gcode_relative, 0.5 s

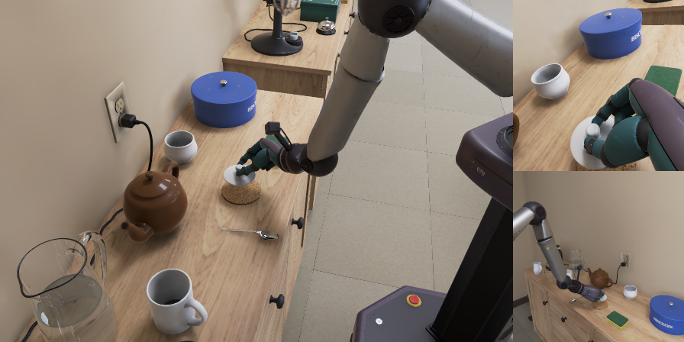R 437 -431 75, 64 -40 -66, -53 -85 0, 7, tips 16 32 124, 16 61 126, 7 46 63, -10 43 56, -22 42 51. Camera 821 297 750, -39 -66 -64, -86 50 0

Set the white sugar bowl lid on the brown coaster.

G91 G1 X-1.0 Y0.5 Z-9.1 A0.0 B0.0 C0.0 S0.0
